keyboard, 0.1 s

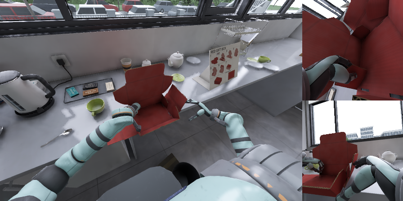R 222 442 333, -88 48 0, -22 -40 89, 81, tips 13 -10 103, 17 90 104, 3 89 105. L -70 490 348, -14 94 30, -41 22 -89, 0, tips 12 -42 102, 21 -52 104, 3 -52 104. Base. Head -25 42. Camera 1381, 3 74 67, 100 -5 0

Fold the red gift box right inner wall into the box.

R> a10 s3 i6 l1 x1 L> thumb 2 0 -1 index 0 1 0
